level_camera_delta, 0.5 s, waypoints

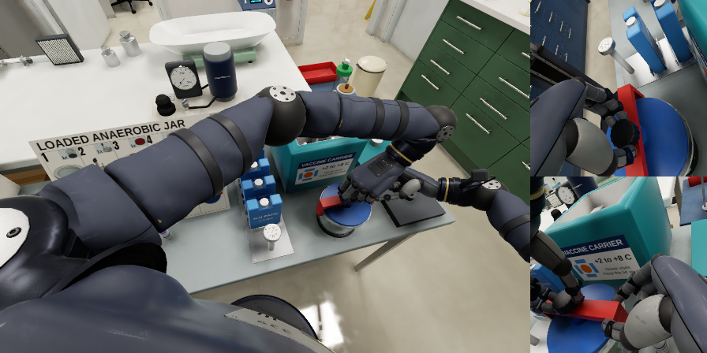R 296 517 311, -86 47 -22, -25 0 97, 11, tips 16 28 124, 15 63 126, 7 45 62, -10 43 56, -22 42 51. L 221 494 290, -1 100 -1, 88 1 48, 28, tips 16 -25 124, 23 -68 125, 6 -67 125, -10 -42 56, -22 -42 51. Base. Camera 651, 0 82 57, 100 0 0

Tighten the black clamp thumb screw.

R499500500500500500489t499508498i501491497m500500500r500500500l500500500 L500500502501500500485t498484495i499508498m500508498r500500500l501500501 B500500500
